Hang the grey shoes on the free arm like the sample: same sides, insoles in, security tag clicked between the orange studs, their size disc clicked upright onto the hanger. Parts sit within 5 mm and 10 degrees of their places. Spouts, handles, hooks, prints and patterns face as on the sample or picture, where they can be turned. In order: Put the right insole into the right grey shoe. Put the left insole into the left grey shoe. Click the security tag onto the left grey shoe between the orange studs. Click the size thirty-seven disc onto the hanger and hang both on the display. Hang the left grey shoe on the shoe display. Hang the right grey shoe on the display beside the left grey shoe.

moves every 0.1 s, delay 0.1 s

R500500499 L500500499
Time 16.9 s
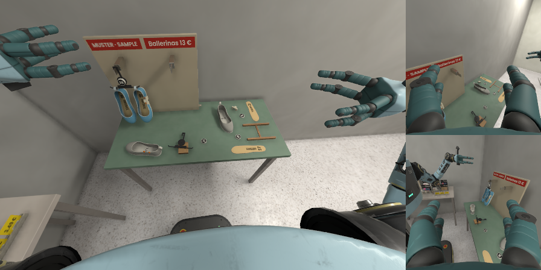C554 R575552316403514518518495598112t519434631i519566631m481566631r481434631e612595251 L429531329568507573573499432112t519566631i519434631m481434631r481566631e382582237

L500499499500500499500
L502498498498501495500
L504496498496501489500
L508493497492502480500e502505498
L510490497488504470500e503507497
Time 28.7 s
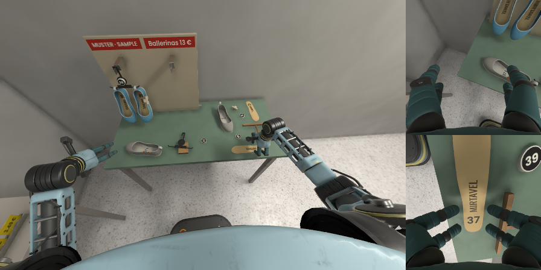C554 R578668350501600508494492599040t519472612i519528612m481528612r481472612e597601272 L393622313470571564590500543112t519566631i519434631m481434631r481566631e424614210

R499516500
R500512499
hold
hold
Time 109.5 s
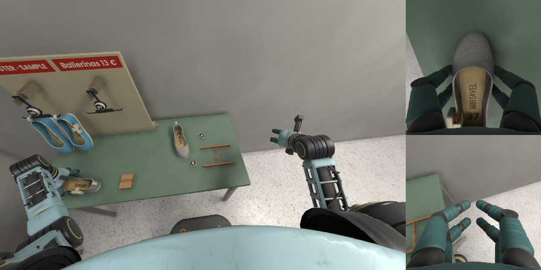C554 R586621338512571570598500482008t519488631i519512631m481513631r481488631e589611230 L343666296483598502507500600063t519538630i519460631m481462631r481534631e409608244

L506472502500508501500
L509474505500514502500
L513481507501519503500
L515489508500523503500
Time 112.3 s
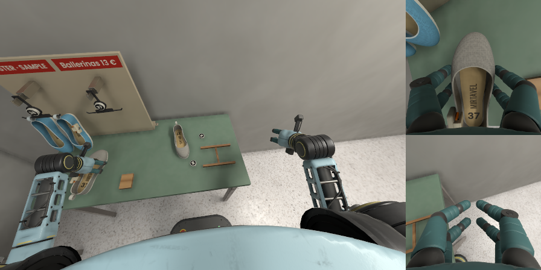C554 R586621338512571570598500482008t519488631i519512631m481513631r481488631e589611230 L373650315478590538594530484067t519541630i519458631m481460631r481536631e405607221

L516495509500524511500
L517495509500523511500
L516495508500523511500
L517496508500523512500
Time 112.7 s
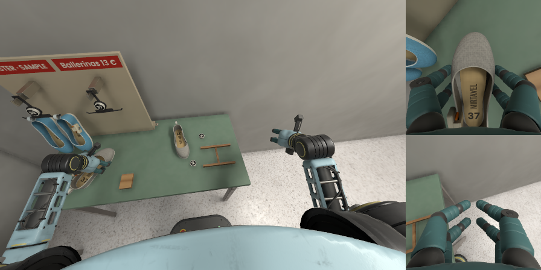C554 R586621338512571570598500482008t519488631i519512631m481513631r481488631e589611230 L378649318478587543583540461067t519541630i519458631m481460631r481536631e402605219

L516496508500523512500
L516496509500522512500
L516495509501522513500
L516495509501522513500
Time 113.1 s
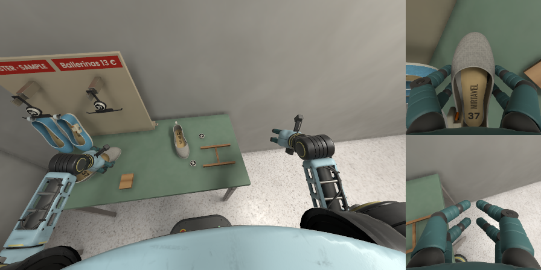C554 R586621338512571570598500482008t519488631i519512631m481513631r481488631e589611230 L383648321478585549565550443067t519541630i519458631m481460631r481536631e399603218

L516495509501522514500
L516496508500522514500
L516495509500522514500
L516495509500521514500
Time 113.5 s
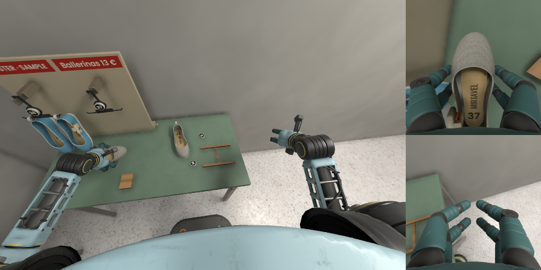C554 R586621338512571570598500482008t519488631i519512631m481513631r481488631e589611230 L388647325478581554542558430067t519541630i519458631m481460631r481536631e397600218

L516495509500521515500
L516495509501521515500
L515495509501521516500
L515495509501520516500
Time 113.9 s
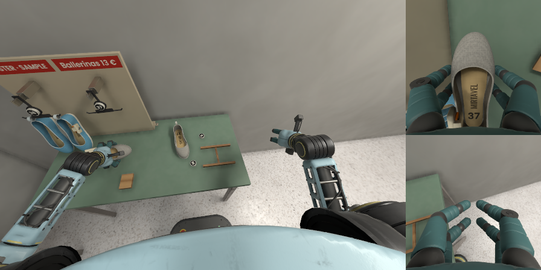C554 R586621338512571570598500482008t519488631i519512631m481513631r481488631e589611230 L392646328478578559515562423067t519541630i519458631m481460631r481536631e394598220

L515495509500520516500
L516495510500519517500
L516496510500519517500
L515495510501519517500
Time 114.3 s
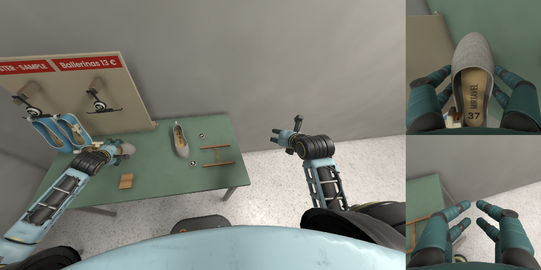C554 R586621338512571570598500482008t519488631i519512631m481513631r481488631e589611230 L397645331479574564487563423067t519541630i519458631m481460631r481536631e392596222

L515495510501519517500
L515495511501519518500
L515495511500519518500
L515494511500518518500
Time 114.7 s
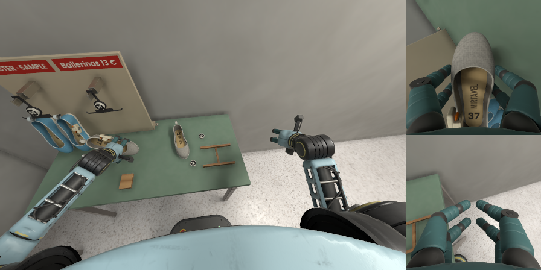C554 R586621338512571570598500482008t519488631i519512631m481513631r481488631e589611230 L402643335479569569460558429067t519541630i519458631m481460631r481536631e391595225

L515494511500518518500
L515495511501518519500
L515495511501518519500
L515495511501518519500
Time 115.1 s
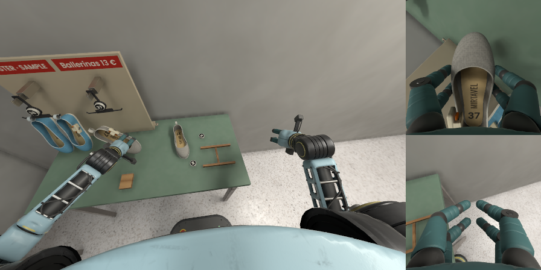C554 R586621338512571570598500482008t519488631i519512631m481513631r481488631e589611230 L406642339479565573436547439067t519541630i519458631m481460631r481536631e391595228

L515494511501517519500
L515494511501517519500
L515494511501517519500
L515495511501517519500
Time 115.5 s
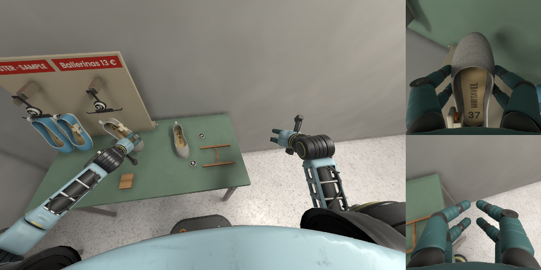C554 R586621338512571570598500482008t519488631i519512631m481513631r481488631e589611230 L411640343480561577418532453067t519541630i519458631m481460631r481536631e391595231

L515494511501517519500
L514495511501516519500
L513495510501515517500
L510495508501512514500
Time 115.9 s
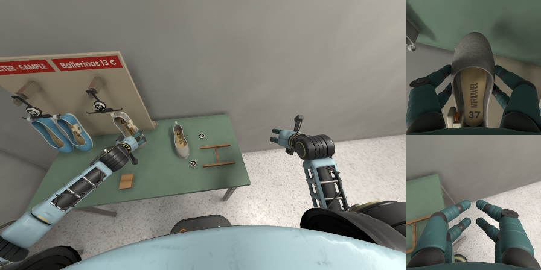C554 R586621338512571570598500482008t519488631i519512631m481513631r481488631e589611230 L415639347482556581406514470067t519541630i519458631m481460631r481536631e391595235

L508496506501510511500
L505497503501506507500
hold
hold
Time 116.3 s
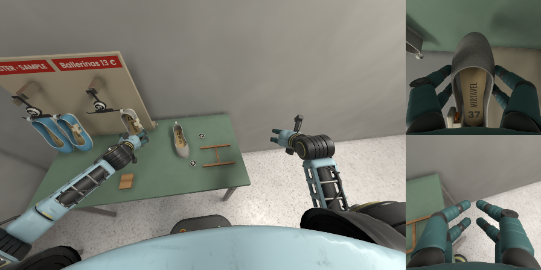C554 R586621338512571570598500482008t519488631i519512631m481513631r481488631e589611230 L418638349485553583402501481067t519541630i519458631m481460631r481536631e391594237

hold
hold
L498500505501501501500
L496501510501501502500
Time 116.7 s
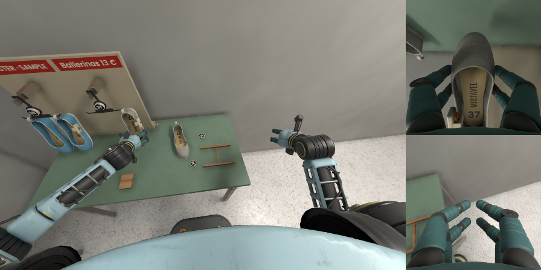C554 R586621338512571570598500482008t519488631i519512631m481513631r481488631e589611230 L418638349485553583402500482067t519541630i519458631m481460631r481536631e391594237

L493501514501501503500
L490501512501501503500
L487501507
L484501502
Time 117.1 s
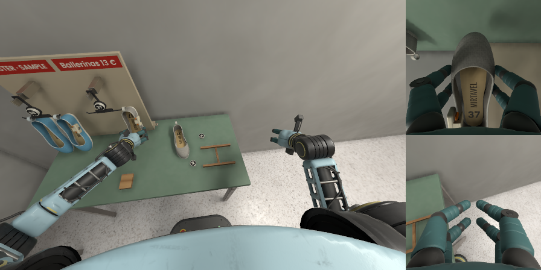C554 R586621338512571570598500482008t519488631i519512631m481513631r481488631e589611229 L416638353484552584401497483067t519541630i519458631m481460631r481536631e392595239

L482501498
L482503497
L483504496500501501500
L486505496
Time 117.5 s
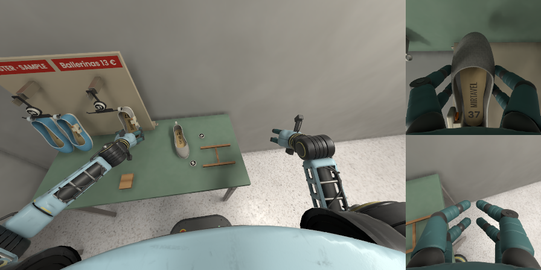C554 R586621338512571570598500482008t519488631i519512631m481513631r481488631e589611230 L411639353484552584401497484067t519541630i519458631m481460631r481536631e390593239

L489505497500502502500t499472496i501543488m501542487r501460486
L492504497500502502500
L495503498
hold
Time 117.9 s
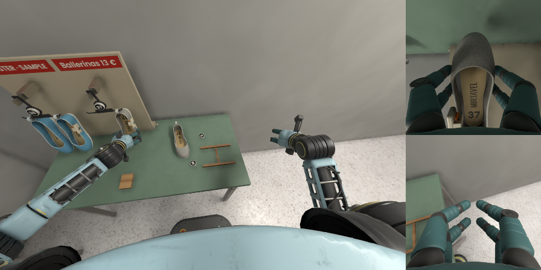C554 R586621338512571570598500482008t519488631i519512631m481513631r481488631e589611230 L407641353485552584401495486067t518541631i519458631m481460631r481536631e389592238

hold
L500499499
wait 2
Lt500485499i501523497m501523497r501478496
Lt501500500i500499500m500501500r500501500
Lt500502500i500498500m500498500r500502500
Lt500504500i500496500m500496500r500504500
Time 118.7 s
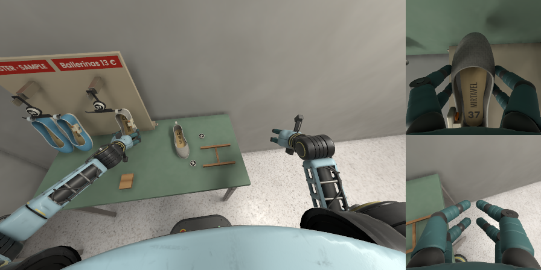C554 R586621338512571570598500482008t519488631i519512631m481513631r481488631e589611230 L407641353485551584401495486069t519542631i519457631m481459631r481537631e389592237

Lt499509500i500492500m500491500r500513500
Li500491500m500491500r500513499
Lt500504500i500497500m500495500r500509499
Lr500503500
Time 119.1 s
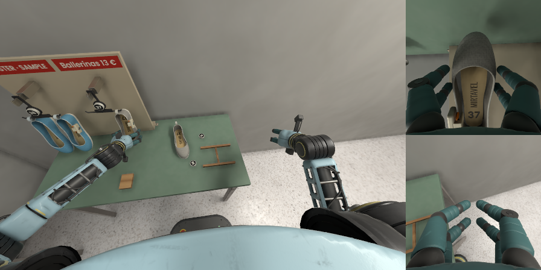C554 R586621338512571570598500482008t519488631i519512631m481513631r481488631e589611230 L407641353485551585401495486084t518550631i519450631m481452631r481547632e389592237

L500497495
L499493489
L500488479
L502482469
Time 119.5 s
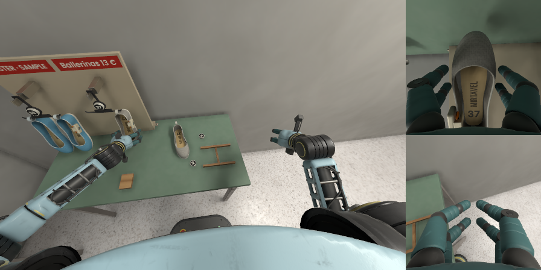C554 R586621338512571570598500482008t519488631i519512631m481513631r481488631e589611230 L407641352485551585401495486085t518550631i519450631m481450631r481550631e388591237

L514480466498500498500
L530482469495500496500
L546488480492500493500
L558496492489500491500
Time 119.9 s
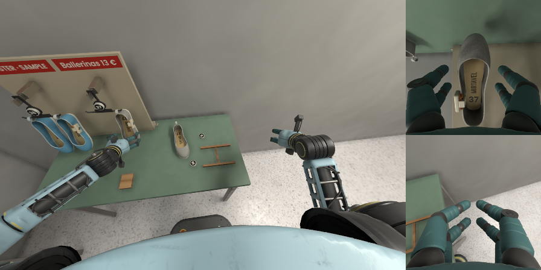C554 R586621338512570570598500482008t519488631i519512631m481513631r481488631e589611230 L410635343486553584401496486085t518550631i519450631m481450631r481550631e384585231

L566502502487500489500
L569506509486500489500
L569509515485500489500
L568511519485500489500
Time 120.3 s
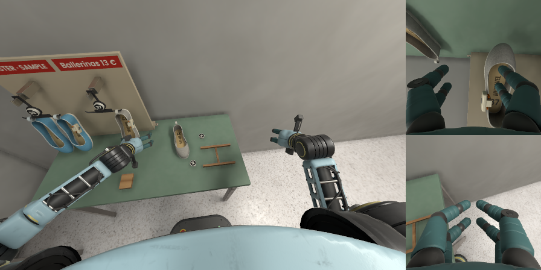C554 R586621338512571570598500482008t519488631i519512631m481513631r481488631e589611230 L428636341491564576401505485085t518550631i519450631m481450631r481550631e389592237

L567512523484500488500
L565513526484500488500
L561513526485499489500
L555512524486499491500
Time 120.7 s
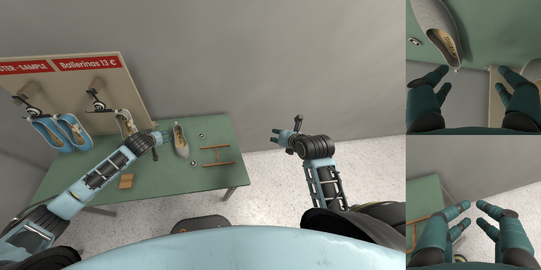C554 R586621338512571570598500482008t519488631i519512631m481513631r481488631e589611230 L449640348500576565403514483085t518550631i519450631m481450631r481550631e403601252

L545510520489499492500
L534507515492500494500
L522504510495500496500
L511502505
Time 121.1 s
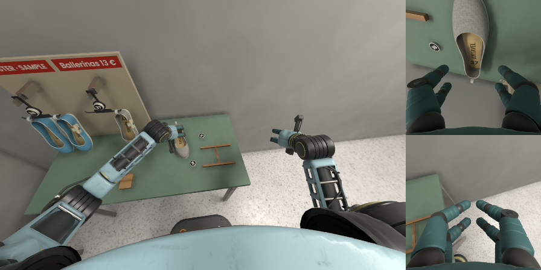C554 R586621338512571570598500482008t519488631i519512631m481513631r481488631e589611229 L464644355506584554404520479085t518550631i519450631m481450631r481550631e416603264

hold
hold
hold
hold
L500502500497500501500t500510501i500490500m500490500r500510500
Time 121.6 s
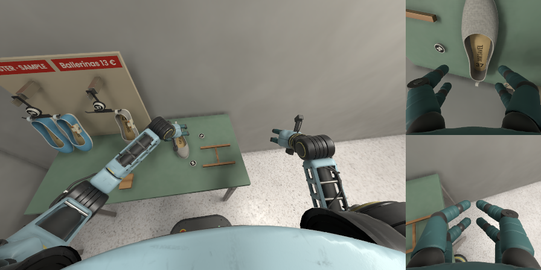C554 R586621338512571570598500482008t519488631i519512631m481513631r481488631e589611229 L468645357508585552405522479085t518550631i519450631m481450631r481550631e419603266

L500505501493499502500
L500510503488499503500t500508500
L501514504484499504500
L501518505479499505500
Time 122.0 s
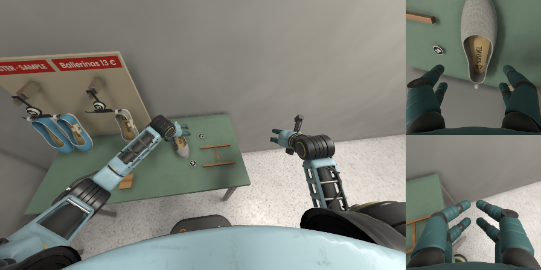C554 R586621338512571570598500482008t519488631i519512631m481513631r481488631e589611229 L468646357506588547404519477103t518560632i519441631m481441631r481559632e421602268

L501520505477499506500
L501521505476499506500
L501523504478499506500
L501526502484499504500
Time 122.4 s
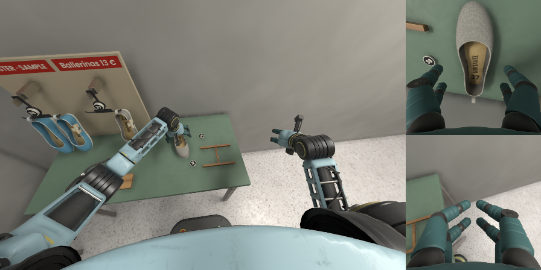C554 R586621338512571570598500482008t519488631i519512631m481513631r481488631e589611229 L468653359501597525404508473105t518561631i519440631m481440631r481560631e430597278

L500529501490499503500
L499528499
L499524499
L499516499500500500500
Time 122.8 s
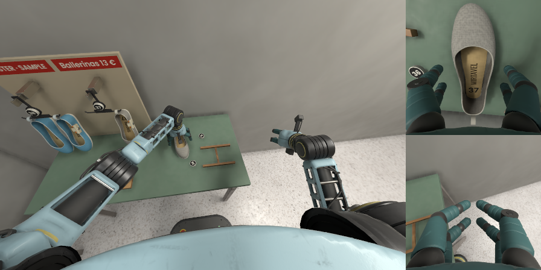C554 R586621338512571570598500482008t519488631i519512631m481513631r481488631e589611229 L468662359497599510404500471105t518561631i519440631m481440631r481560631e441591284

hold
hold
hold
hold
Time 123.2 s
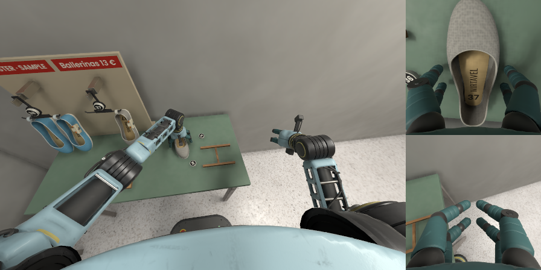C554 R586621338512571570598500482008t519488631i519512631m481513631r481488631e589611229 L468666359497599510404500472105t518561631i519440631m481440631r481560631e443591284

Lt500495500i500506500m500505500r500495500
Lt500488500i500512500m500511500r500489500
Lt500489500m500511500r500489500
Lt500489500i500511500m500511500r500490500
Lt500489500i500511500m500511500r500490500
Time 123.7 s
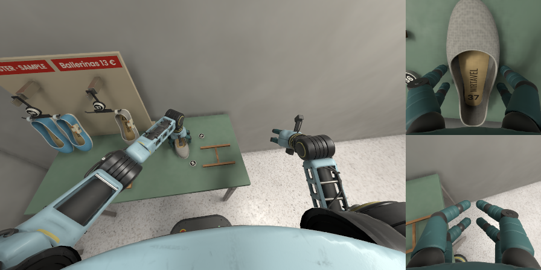C554 R586621338512571570598500482008t519488631i519512631m481513631r481488631e589611229 L468666359497599510404500472086t518551631i519449631m481448631r481552632e443591284

Lt500489500i500511500m500511500r500489500
Lt500489500i500511500m500511500r500490500
Lt500502500i500501500m500511500r500489500
Li500499500m500511500r500489500
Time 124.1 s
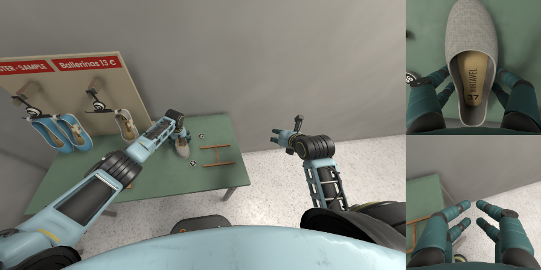C554 R586621338512571570598500482008t519488631i519512631m481513631r481488631e589611229 L468666359497599510404500471066t518540631i519458631m481461631r481540632e443591284

Lt500495499i500508499m500506499r500494499
Lt500481497i500526496m500521495r500479495
Lt500472494i500540490m500535488r500465489
L500498498t500471493i500543487m500539485r500461486
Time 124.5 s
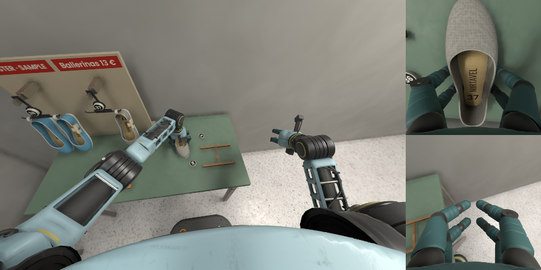C554 R586621338512571570598500482008t519488631i519512631m481513631r481488631e589611229 L468666359497599510404500471063t518539631i519460631m481467631r481535631e443591284

L500490498i500541487r500463486
L498481497t500475494r500465487
L493471491504501501500
L484464481508501501500
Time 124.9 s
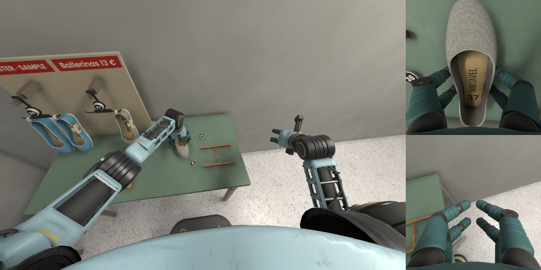C554 R586621338512571570598500482008t519488631i519512631m481513631r481488631e589611229 L468664359497599510404500472057t518536630i519463631m481469631r481532631e442591284

L474465466513502503500
L465467454518503503500e425525449
L459471447520503504500
L456473444522504504500
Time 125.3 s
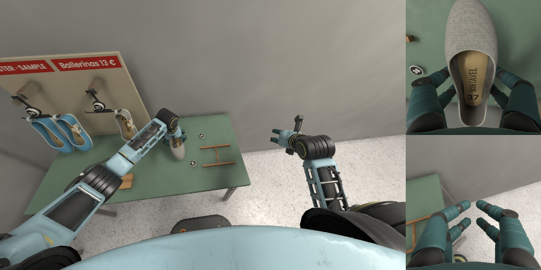C554 R586621338512571570598500483008t519488631i519512631m481513631r481488631e589611229 L462653352495597522404501473059t518537630i519462631m481468631r481533631e425599274

L453474446522504505500
L451474449522504505500
L447475453522503506500
L444476457523503506500
